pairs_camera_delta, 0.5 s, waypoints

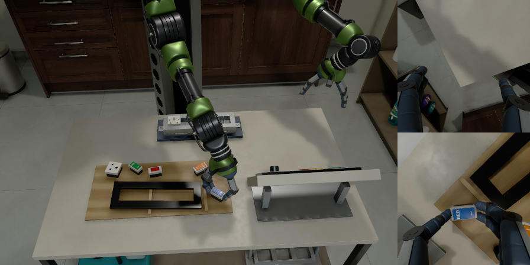R 62 191 1094, -10 80 60, -80 -42 43, 40, tips 0 -29 145, 12 28 147, -12 28 147. L 451 -129 1231, 2 69 72, -90 -30 32, 126, tips 0 75 145, 12 -74 147, -12 -74 147. Base. Camera 1762, -2 -70 -72

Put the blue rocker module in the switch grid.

R: position x=+3 y=-67 z=-24 rotation rx=-14.6 ry=-25.1 rz=-10.7 grip=-15 thumb thumb_x=+0 thumb_y=+22 thumb_z=-8 index index_x=+0 index_y=-20 index_z=-7 middle middle_x=+0 middle_y=-20 middle_z=-6 | L: position x=+0 y=+0 z=+0 | base forward=+0 left=+0 turn_left=+0.0
